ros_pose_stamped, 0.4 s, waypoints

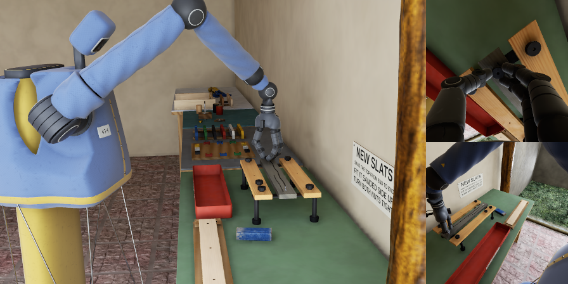R 710 293 144, -1 0 -100, 92 -40 -1, 15, tips 0 -20 176, 15 19 178, -15 15 178. Base. Camera 925 -1608 650, -22 95 -23, 97 22 -3
pose: {position: {x: 0.7098, y: 0.2928, z: 0.1442}, orientation: {x: -0.837, y: -0.547, z: 0.003, w: 0.002}}
gripper: {position: 0.0151}
thumb: {thumb_x: 0.0000, thumb_y: -0.0205, thumb_z: 0.1761}
index: {index_x: 0.0152, index_y: 0.0189, index_z: 0.1782}
middle: {middle_x: -0.0152, middle_y: 0.0154, middle_z: 0.1781}
base: {forward: 0.0000, left: 0.0000, turn_left: 0.000}

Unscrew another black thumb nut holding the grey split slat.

pose: {position: {x: 0.7089, y: 0.2925, z: 0.1575}, orientation: {x: -0.839, y: -0.544, z: 0.003, w: 0.003}}
gripper: {position: 0.0001}
thumb: {thumb_x: 0.0000, thumb_y: -0.0063, thumb_z: 0.1705}
index: {index_x: 0.0152, index_y: 0.0072, index_z: 0.1740}
middle: {middle_x: -0.0152, middle_y: 0.0058, middle_z: 0.1743}
